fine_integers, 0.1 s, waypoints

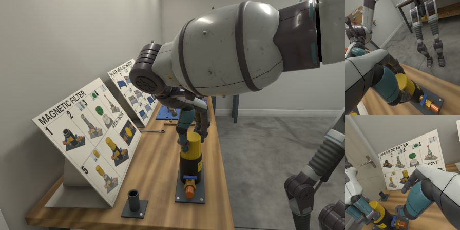R 677 -109 175, 31 76 -57, 93 -37 0, 24, tips 21 27 153, 22 89 155, 9 54 92. L 702 40 145, 0 0 -100, 83 55 0, 48, tips 23 -24 153, 30 -91 155, 6 -94 155. Base. Camera 900 554 457, -25 -89 -39, -96 28 -3
67704,-10894,17473,-19893,-13414,-10411,2438,2149,2671,15326,2241,8908,15481,883,5392,9227,70210,4024,14513,-14806,-27670,42,4846,2283,-2393,15317,3013,-9129,15460,552,-9427,15489,0,0,0

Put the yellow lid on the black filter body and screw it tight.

67809,-10943,17393,-19890,-13394,-10424,2451,2158,2643,15325,2234,8883,15477,803,5428,9270,70331,4073,14713,-15566,-27225,30,3456,1902,-5741,14415,2976,-6784,14859,666,-7930,15087,10,46,-1
